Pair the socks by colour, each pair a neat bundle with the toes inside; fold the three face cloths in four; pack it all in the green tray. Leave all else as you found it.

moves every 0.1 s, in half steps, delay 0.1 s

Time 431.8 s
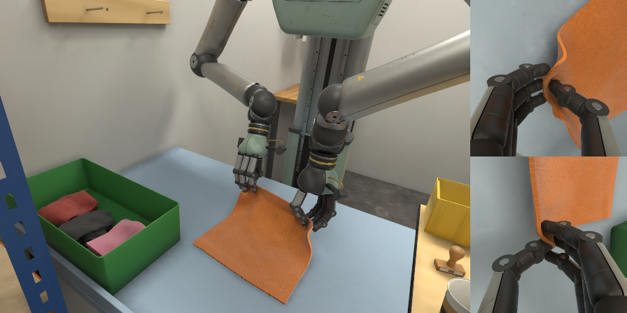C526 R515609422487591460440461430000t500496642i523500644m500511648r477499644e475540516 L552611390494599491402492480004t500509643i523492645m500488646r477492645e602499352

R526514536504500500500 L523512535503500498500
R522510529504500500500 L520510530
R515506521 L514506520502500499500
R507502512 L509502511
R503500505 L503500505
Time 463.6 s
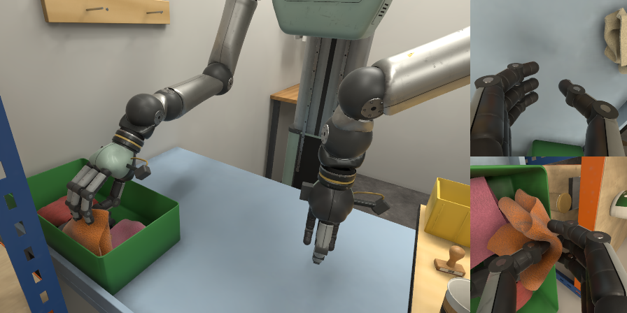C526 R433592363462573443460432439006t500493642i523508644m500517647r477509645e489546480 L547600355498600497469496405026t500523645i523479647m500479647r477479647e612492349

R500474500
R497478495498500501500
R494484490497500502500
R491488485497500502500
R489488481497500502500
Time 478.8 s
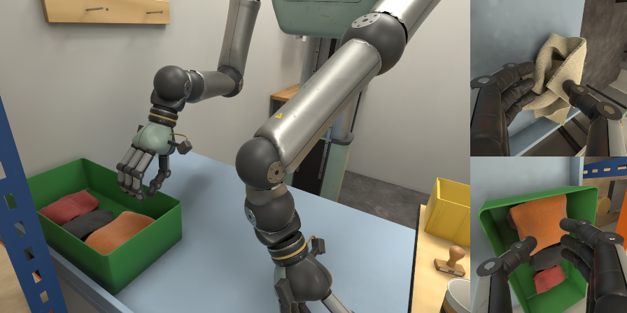C526 R455588380477590463450456425030t500475645i523523647m500523646r477523647e498549486 L543614318544582464563443448035t500527645i523474647m500474647r477474647e559509377

hold
hold
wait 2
L505494504
L508494505
hold
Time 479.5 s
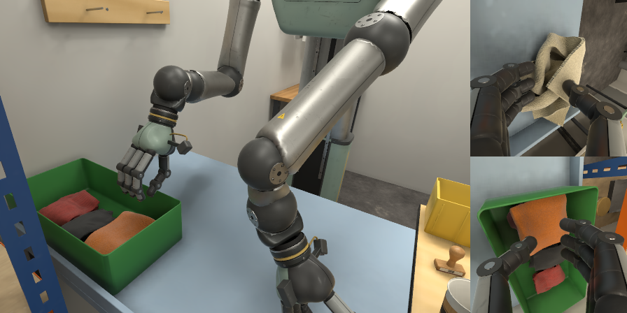C526 R455588380477590463450457425030t500475645i523523647m500523646r477523647e498549486 L544614318545582464563443448035t500527645i523474647m500474647r477474647e560508376

hold
hold
hold
L501496502505500509500t500498499
L503494501512500516500t500493498i500503499m500503499r500503499
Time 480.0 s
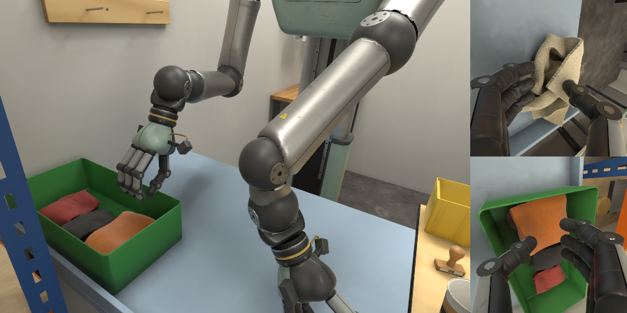C526 R455588380477590463450457425030t500475645i523523647m500523646r477523647e498549486 L544613318544582464564443448035t500527645i523474647m500474647r477474647e561508375

L508492498513500518500t500488497i500506499m500506499r500506499
L508492498512500516500t500483495i500509498m500509498r500509498
L507492500509500511500t500486495i500508498m500508498r500508498
L506490499506500506500t500489496i500507498m500507498r500507498
L504492500t500492498i500506499m500506499r500506499
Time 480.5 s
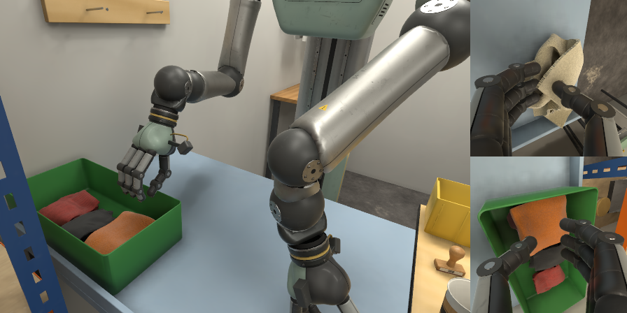C526 R455588379476590463450456425030t500475645i523523647m500523646r477523647e498549486 L545612318533590472570457443014t500513641i523481645m500482645r477482645e575503362

L504494500
L506496499i500504500m500504500r500504500
L508494498t500496500i500504500m500504500r500504500
L508494498t500496499i500504500m500504500r500504500
L508494498m500505500r500504500
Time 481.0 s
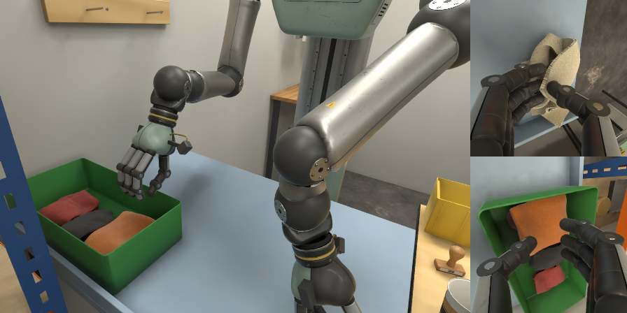C526 R455588379477590463450457425030t500475645i523523647m500523646r477523647e498549486 L546611317532591473570458442001t500506640i523489644m500487645r477489644e577502361

Lt500495499i500503500m500505499r500504500
Li500503500m500506499
Lt500494498m500506498r500503499
Lt500493497i500503499m500508498r500503499
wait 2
Li500502500r500502500
Lt500493497
hold
Lm500509497
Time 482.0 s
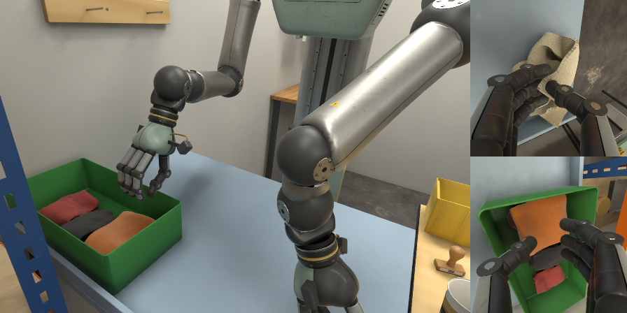C526 R455588379477590463450457425030t500475645i523523647m500523646r477523647e498549486 L547611316532591473570458442000t500505641i523495644m500487646r477495644e578502360

Lt500492497i500502500r500502499
hold
Lm500510497
Lt500492496i500502499r500503499
hold
Li500502499m500511496
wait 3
L501498502
hold
L501500502
hold
hold
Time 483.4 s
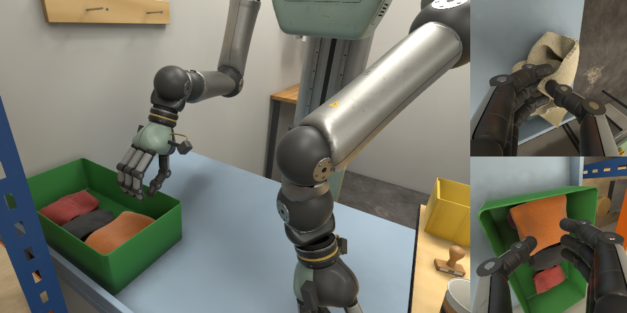C526 R455588379477590463450457425030t500475645i523523647m500523646r477523647e498549486 L547611316532591473570458442000t500504642i523496644m500487647r477495644e577502360

L501496502
Re486496499
Re473494502
Re470494501
Re470494497
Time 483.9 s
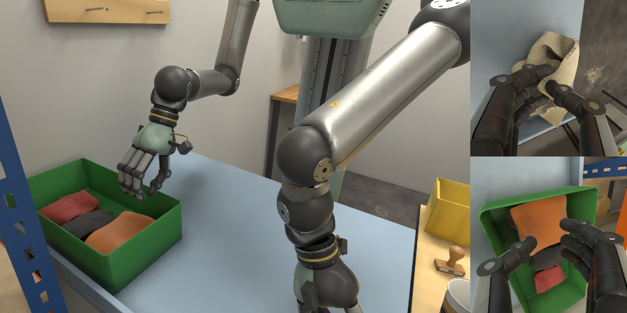C526 R455588379476590463450456425030t500475645i523523647m500523646r477523647e495548486 L547611316532591473570458442000t500504642i523496644m500487647r477495644e577502360

Re467492496
Re466490494
Re463488492
R503500501e459486489 L502498503
R501500502500500500500e454484490
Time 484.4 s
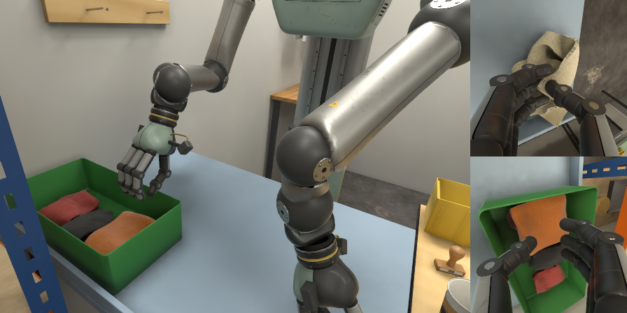C526 R455588379476590463450456425030t500475645i523523647m500523646r477523647e486546487 L547611316532591473570458442000t500504642i523496644m500487647r477495644e577502360

Re452480489
R501498502e446474488
Re443470487
R502500503t500498500i500502500m500502500r500502500e445470486 L500496504501502502500
R503500505499500498500t500495500i500505500m500505500r500505500e466480494 L494490510502504503500
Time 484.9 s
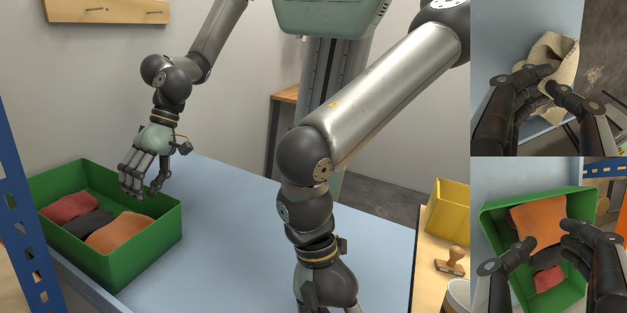C526 R455588379475590463450456425030t500475645i523523647m500523646r477523647e471540485 L547611316532591473570458442000t500504642i523496644m500487647r477495644e577502360

R504498507498498497500e489494504 L487484517502506503500
R510496508495498496500 L479476527503510505500
R512494512492498495500 L473470532505512509500
R513496513491498493500 L469464534504516511500
R513498513491498493500 L471462533505522509500
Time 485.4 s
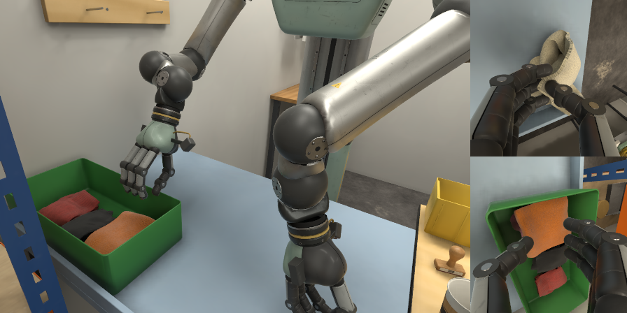C526 R457587381479589459450454427040t500471645i523528647m500528646r477528647e467538488 L541606322525593474567464435000t500504642i523496644m500487647r477496644e582499357

R513498513490498492500 L472462535504526507500
R512500516492496491500 L472460535503530505500
R514500515492496491500 L475462533503532505500
R515500517491496489500 L477460532503532505500
R515500517491496489500 L480462533503530505500
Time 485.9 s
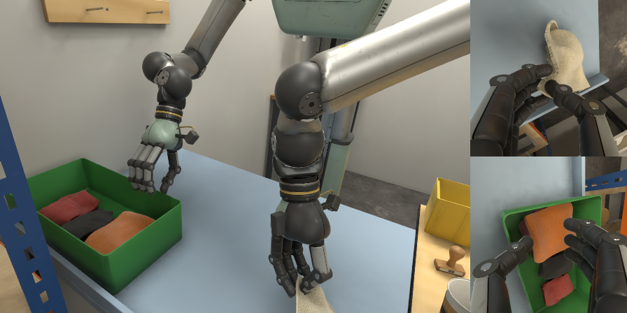C526 R460588385487587452448453429040t500471645i523528647m500528646r477528647e467538496 L533595331511595472549470418000t500504642i523496644m500487647r477496644e589493352

R515500517491496489500 L481460530503530505500
R516500516491498489500 L482458529501530506500t500492496
R515500514491498489500 L487460529500530504500
R516502516495496487500 L488458530497530502500
R515502517495494484500 L490458529494530501500
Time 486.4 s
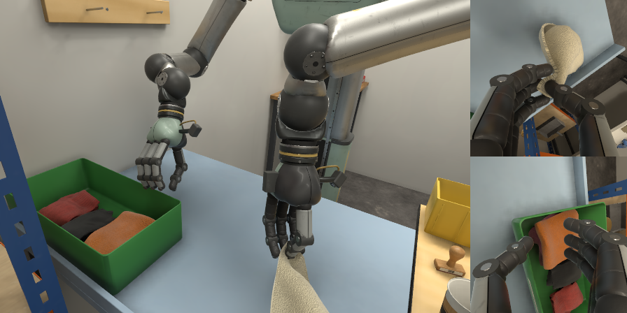C526 R464588388498583445445453431040t500470645i523528647m500528646r477528647e468538504 L527585339499596471525472407000t500504642i523496644m500487647r477496644e594487349

R514502515495494484500 L490458529491532501500t500492496e502470492
R516502516494496485500 L491458531491532501500e497456490
R517502518494496485500 L493456532494530501500e500462493
R519502517495494484500 L497456530494530501500e506468494
R518502515495494484500 L498456529491530501500
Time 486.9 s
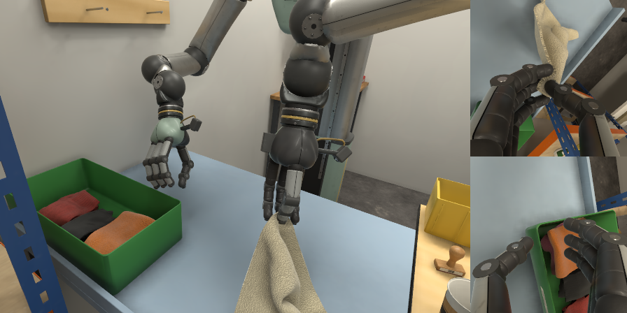C526 R468589392512580441442458431040t500470645i523528647m500528646r477528647e468538510 L524573347489593466498466406000t500504642i523496644m500487647r477496644e595478347

R520504514495496484500 L500454528491530501500e504464495
R521504516495496484500 L503452528493530500500e502452496
R521504516497494483500 L506450529490528499500e500452496
R524508516498492480500 L507446531487530498500e493442500
R524510514497492479500 L509448532487528498500e487438501
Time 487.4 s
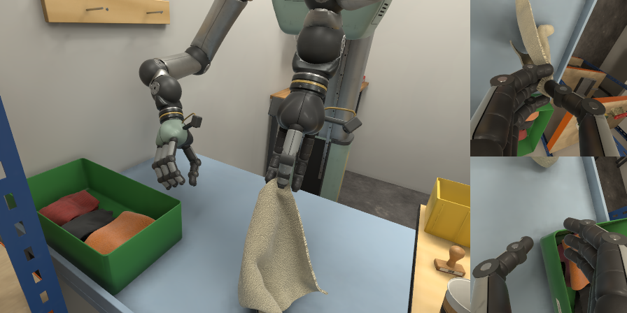C526 R473590396526575439439464429040t500470645i523528647m500528646r477528647e469537513 L525562353479591463474458413000t500503641i523497644m500487647r477496644e597467345

R525510511498494480500 L510448529488526495500e482436506
R525510511499494482500 L512452528488524495500e482440508
R521506508499496487500 L511462522492518498500e492456507
R515504505498496489500 L509472515495512499500
R511502503 L507484508497506499500
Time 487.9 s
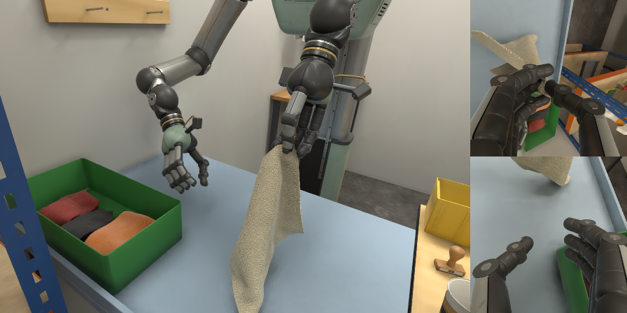C526 R480593399542568440438473426040t500470645i523528647m500528646r477528647e470538513 L527549361472587459454450427000t500503641i523497643m500487647r477496644e593451347

hold
hold
hold
L502498503
hold
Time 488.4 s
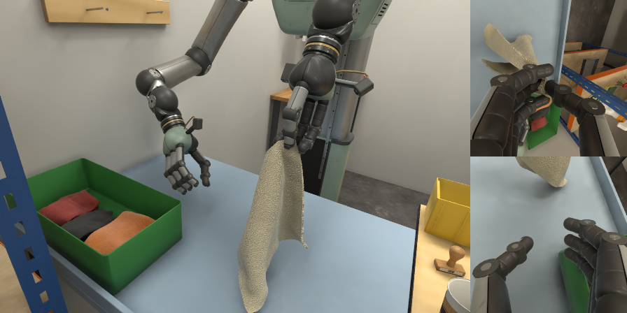C526 R481593399544567440438474426040t500470645i523528647m500528646r477528647e470538513 L527548361472587458452450428000t500503641i523497643m500487647r477496644e594450347

R501498502
hold
hold
hold
hold
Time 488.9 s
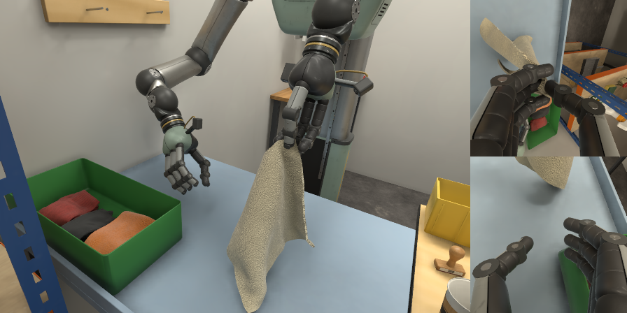C526 R481593399544567440438474426040t500470645i523528647m500528646r477528647e470538513 L527548361472587458452450428000t500503641i523497643m500487647r477496644e593450347

hold
hold
hold
hold
hold
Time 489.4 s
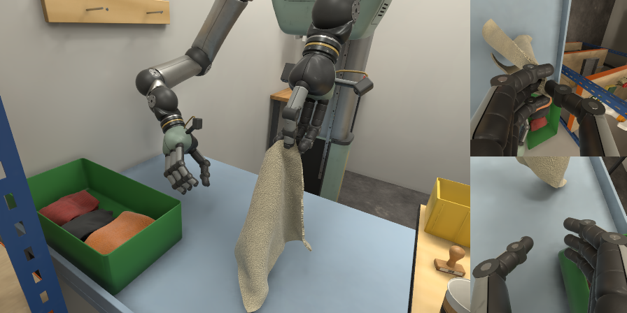C526 R481593399544567440438474426040t500470645i523528647m500528646r477528647e470538513 L527548361472587458452450428000t500503641i523497643m500487647r477496644e593450347

hold
hold
hold
hold
hold
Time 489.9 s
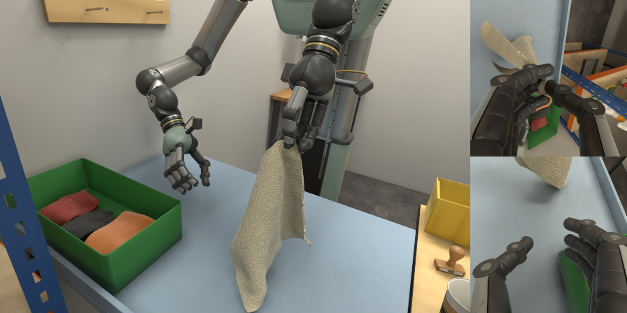C526 R481593399544567440438474426040t500470645i523528647m500528646r477528647e470538513 L527548361472587458452450428000t500503641i523497643m500487647r477496644e593450347

hold
hold
hold
hold
hold
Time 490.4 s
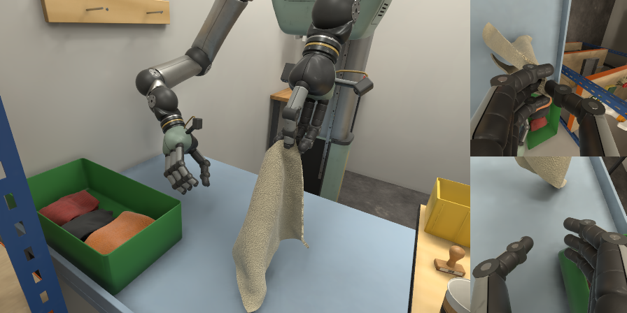C526 R481593399544567440438474426040t500470645i523528647m500528646r477528647e470538513 L527548361472587458452450428000t500503641i523497643m500487647r477496644e593450347

hold
hold
hold
hold
hold
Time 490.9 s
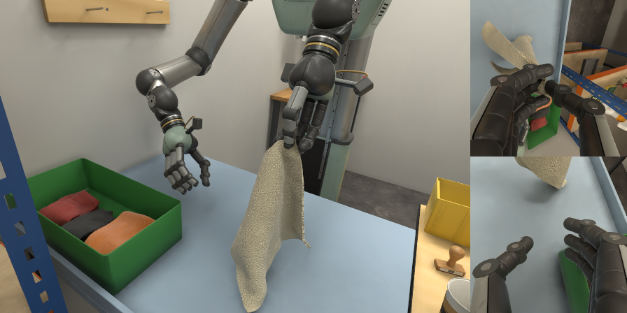C526 R481593399544567440438474426040t500470645i523528647m500528646r477528647e470538513 L527548361472587458452450428000t500503641i523497643m500487647r477496644e593450347

hold
hold
hold
hold
hold
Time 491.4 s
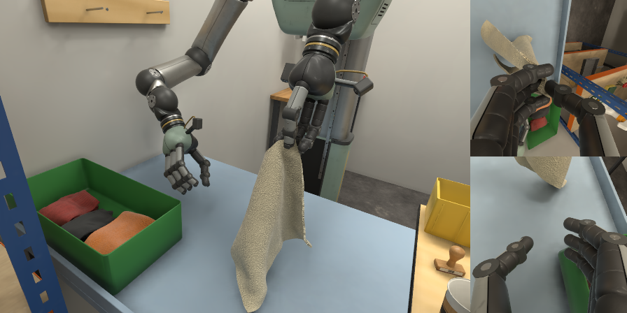C526 R481593399544567440438474426040t500470645i523528647m500528646r477528647e470538513 L527548361472587458452450428000t500503641i523497643m500487647r477496644e593450347

hold
hold
hold
hold
hold
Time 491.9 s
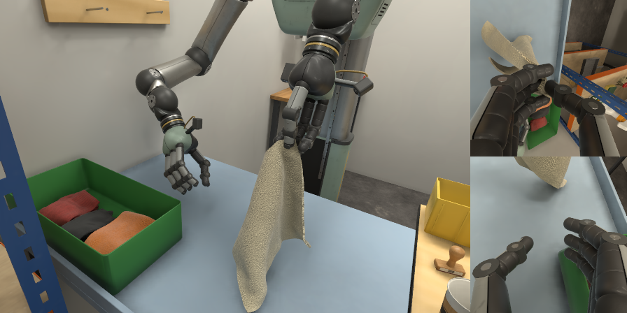C526 R481593399544567440438474426040t500470645i523528647m500528646r477528647e470538513 L527548361472587458452450428000t500503641i523497643m500487647r477496644e593450347

hold
hold
hold
hold
hold
